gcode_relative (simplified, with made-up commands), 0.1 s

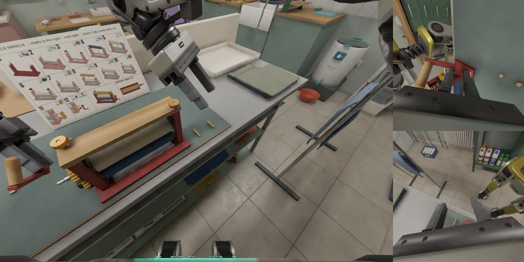R 387 -21 1119, -19 -62 -76, -95 30 0, 56. L 274 374 999, -39 -63 -67, 70 27 -66, 23. Base. Head 0 50. Camera 117 0 1312, 64 0 -77, 0 -100 0

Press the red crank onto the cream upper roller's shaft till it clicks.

T2 G91 G1 X-4.5 Y0.3 Z-0.2 A1.9 B5.4 C6.5 S0.0
